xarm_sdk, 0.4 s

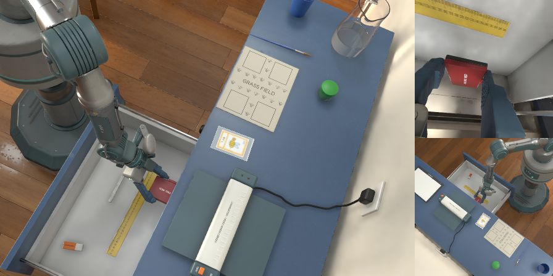R 590 -226 691, 60 10 -80, -2 99 11, 72. Camera 733 -576 1996, -5 38 -92, 91 40 12
arm.set_servo_cartesian([590.1, -226.1, 690.6, 172.2, 36.6, 176.2])
arm.set_gripper_position(682)

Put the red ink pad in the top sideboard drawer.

arm.set_servo_cartesian([606.2, -223.9, 626.3, 172.5, 36.7, 176.2])
arm.set_gripper_position(548)
